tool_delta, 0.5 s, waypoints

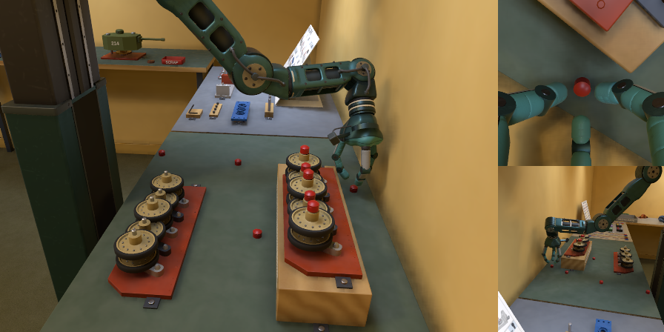R 273 455 843, 3 100 -1, -6 2 100, 30, tips 0 -23 152, 20 12 153, -20 12 152. Base. Camera 500, 1 46 89, 100 -2 0

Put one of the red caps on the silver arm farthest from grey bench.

R501501525500500500497t500502500i497499500m502499500 B500500500
